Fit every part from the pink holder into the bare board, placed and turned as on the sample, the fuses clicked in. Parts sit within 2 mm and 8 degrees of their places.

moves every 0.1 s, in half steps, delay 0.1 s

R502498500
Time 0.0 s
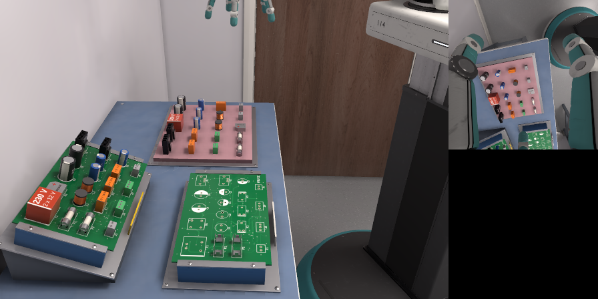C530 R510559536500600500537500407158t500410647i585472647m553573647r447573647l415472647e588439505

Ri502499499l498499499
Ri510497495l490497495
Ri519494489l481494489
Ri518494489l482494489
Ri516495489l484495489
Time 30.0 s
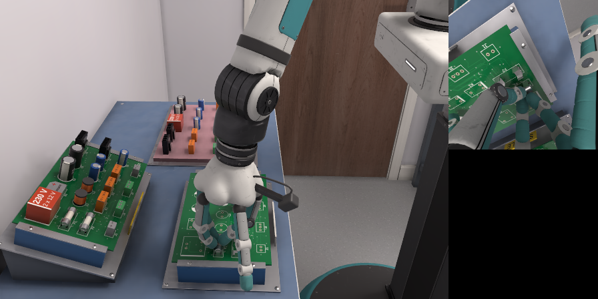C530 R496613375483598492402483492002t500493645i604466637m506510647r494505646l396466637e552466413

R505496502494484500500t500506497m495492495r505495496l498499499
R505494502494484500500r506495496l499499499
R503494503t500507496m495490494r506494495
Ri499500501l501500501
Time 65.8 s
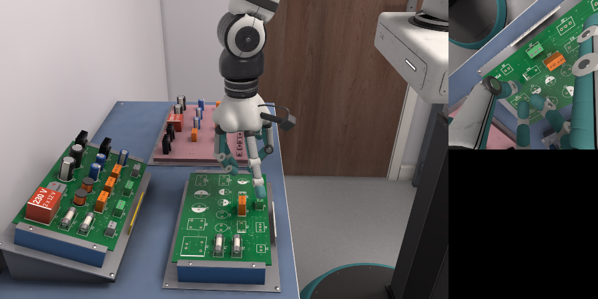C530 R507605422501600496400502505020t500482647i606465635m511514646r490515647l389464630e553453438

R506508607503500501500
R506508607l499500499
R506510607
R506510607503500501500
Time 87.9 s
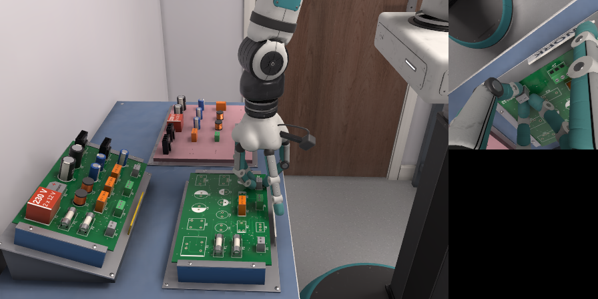C530 R515614418500600499400500502015t500485646i599468641m509513645r492513646l411471645e551457432

R501490504i509497493m501500500l488496493
R499474509i508497494l487496492
R495460521i514495488m500500501l480493486
R486464551i508497493m500500501l488496491
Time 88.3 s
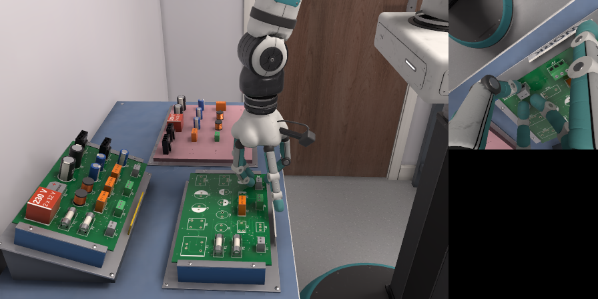C530 R515612419500600499400500502021t500482646i602467639m511515646r490515646l402468640e552455434

R474478581
R467494597500502500500l496499497
R467506601502502499500
R467514601
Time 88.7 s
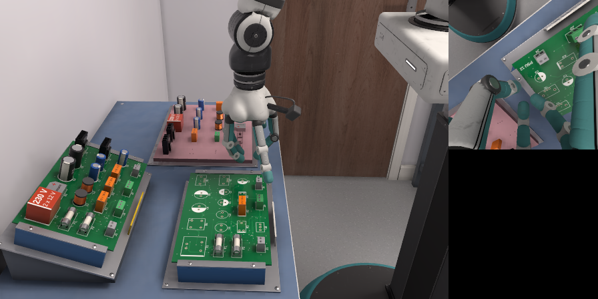C530 R509607436501600498400501503021t500482646i607465635m511515647r490515646l388464630e552453446

R465516602
R467516601501502502500
R467514601
R468514599503502501500
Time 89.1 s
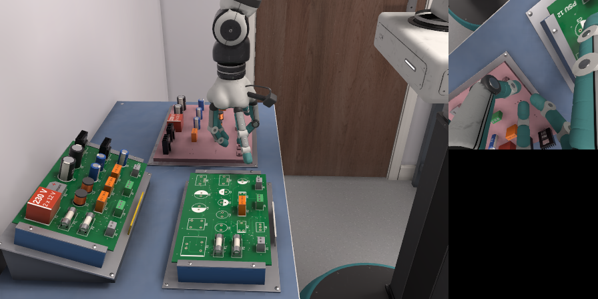C530 R501611458500600499400500504021t500482646i607465635m511515647r490515646l387464629e546458459

R468516594
R474518577
R481516557
R491508532
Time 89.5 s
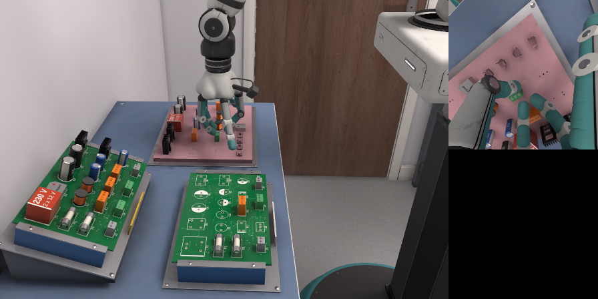C530 R494615477500600499400500504021t500482646i607465635m511515647r490515646l387464629e542463468

hold
hold
hold
hold
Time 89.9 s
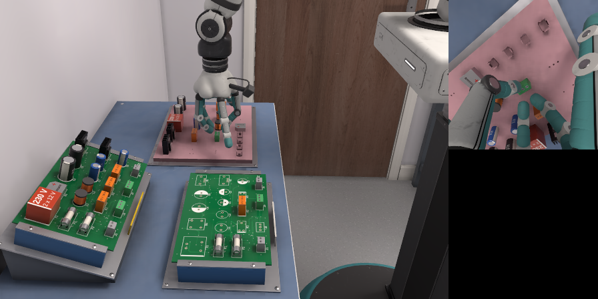C530 R493615479500600500400500504021t500482646i607465635m511515647r490515646l387464629e542464469

hold
R502508499
R502518499
R502520499
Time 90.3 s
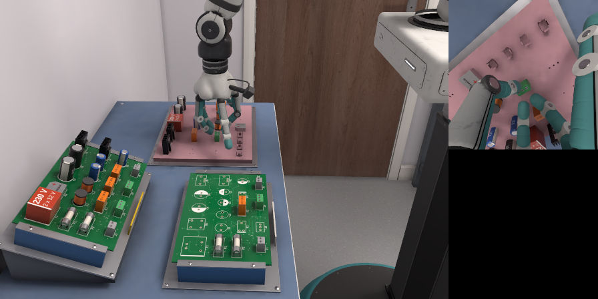C530 R493617479500600500400500504021t500482646i607465635m511515647r490515646l387464629e541465469

R503516501
R503510501
hold
hold
